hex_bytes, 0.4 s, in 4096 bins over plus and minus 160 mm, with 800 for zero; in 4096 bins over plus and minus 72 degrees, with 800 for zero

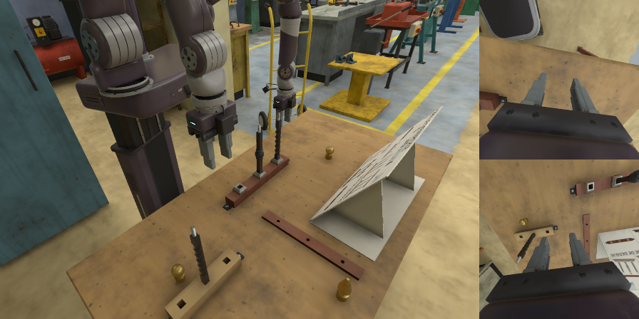R -65 345 475, 1 100 0, 69 -1 73, 40. L 164 562 1018, 0 100 -1, 68 1 73, 48. Base. Camera 629, -3 60 80, 100 5 0

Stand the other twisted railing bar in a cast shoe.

6823C687280080080093F8008008008008008007CC800800800
